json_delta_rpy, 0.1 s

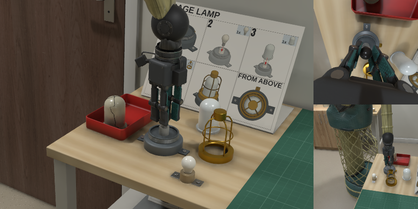R 641 -358 93, 0 0 -100, 99 13 0, 29. Camera -117 -1219 678, 58 69 -44, 78 -63 5

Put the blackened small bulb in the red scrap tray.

{"arm": {"position": {"x": 0.4, "y": 0.1, "z": 0.1}, "rotation": {"roll": -0.5, "pitch": -0.1, "yaw": 11.2}, "grip": 0.23}}
